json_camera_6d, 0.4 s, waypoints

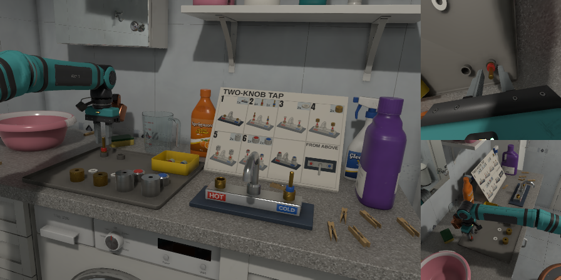R -381 2 1153, -4 97 26, -95 -12 30, 32. Camera 381, 4 -96 -26
{"arm": {"position": [-0.381, 0.002, 1.153], "rotation": [-0.319, 0.230, -0.919, -0.947, -0.121, 0.299], "gripper": 0.032}}

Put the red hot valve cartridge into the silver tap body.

{"arm": {"position": [-0.381, 0.003, 1.153], "rotation": [-0.320, 0.238, -0.917, -0.947, -0.120, 0.299], "gripper": 0.000}}
